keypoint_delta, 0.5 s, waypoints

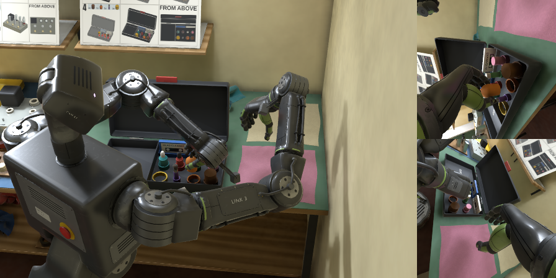R 107 937 1178, 0 100 1, -74 0 67, 59, tips 15 10 124, 21 84 125, 4 84 125, -12 85 122, -28 87 109. L -92 1040 1166, -62 74 26, -40 -1 -92, 28, tips 15 -25 124, 21 -68 125, 4 -66 125, -13 -62 122, -28 -64 109. Base. Camera 1953, -2 63 77, 100 4 0

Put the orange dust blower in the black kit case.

R499499501504501496498501503t500500500i500500500m500500500r500500500l500500500 L502518497506500514494500487t501488497i500509498m500503499r500499500 B500500500
